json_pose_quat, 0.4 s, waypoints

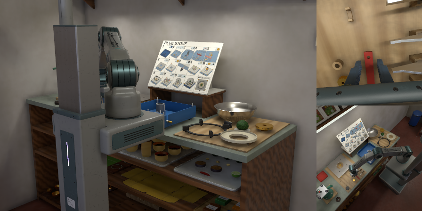R 406 556 25, -1 -1 -100, -7 -100 1, 34. Base. Camera -862 -1009 508, 73 65 -23, 66 -75 0
{"arm": {"position": [0.406, 0.556, 0.025], "rotation": [0.005, 0.999, -0.033, -0.004], "gripper": 0.034}, "base": [0.000, 0.000, 0.000]}

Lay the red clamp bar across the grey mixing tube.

{"arm": {"position": [0.406, 0.555, 0.018], "rotation": [0.004, 0.999, -0.033, -0.004]}}
